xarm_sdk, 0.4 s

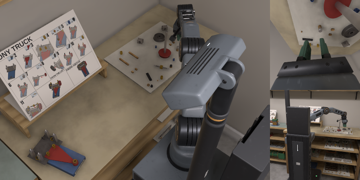R 455 -517 109, 4 -18 -98, 97 24 0, 30. Base. Camera -205 616 1186, 43 -49 -76, -75 -66 0
arm.set_servo_cartesian([455.1, -517.1, 108.8, -180.0, 10.8, 104.1])
arm.set_gripper_position(269)
base.move(0.0, 0.0, 0.0)

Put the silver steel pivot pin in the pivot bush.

arm.set_servo_cartesian([477.1, -524.4, 66.1, -180.0, 11.6, 104.6])
